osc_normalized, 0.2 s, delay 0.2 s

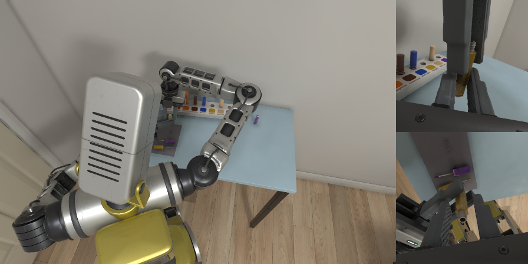R 393 -223 177, -18 11 -98, -52 -86 0, 30. L 393 -223 149, -2 -100 0, -100 2 0, 15. Base. Camera -216 -89 999, 50 -22 -84, -35 -94 3

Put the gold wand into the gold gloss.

[-0.013, 0.046, 0.011, 0.049, -0.086, 0.451, 0.46, 0.104, 0.068, 0.001, 0.000, 0.000, 0.000, 1.00, 0.000, 0.000, 0.000]
